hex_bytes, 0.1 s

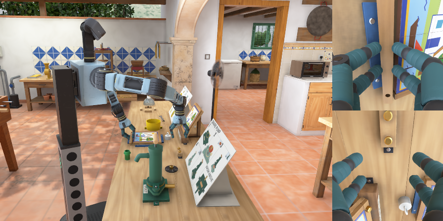R 89 594 1456, 0 100 0, -100 0 -6, 65, tips 19 -40 131, 19 41 131, -19 41 131, -19 -41 131. L -240 677 1628, 39 92 3, 92 -39 5, 12, tips 18 13 131, 19 -16 131, -19 -15 131, -19 14 130. Base. Camera 706, 0 29 96, 100 -1 0

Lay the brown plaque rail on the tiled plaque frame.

80480482D800800800A2780080D801800800800800800800800800800800800800800800800E5280082F80D8007B98138007C081380083B813800800800
